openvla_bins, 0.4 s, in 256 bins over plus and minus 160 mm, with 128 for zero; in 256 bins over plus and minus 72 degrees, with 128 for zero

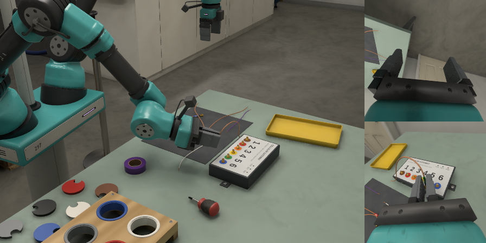R 88 48 1167, 96 26 5, -8 46 -89, 8. L 110 -340 1659, 2 88 47, 43 -43 79, 94. Camera 684, -2 -88 -47

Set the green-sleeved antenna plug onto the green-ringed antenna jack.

148 139 128 127 147 114 0 128 128 128 128 128 128 255
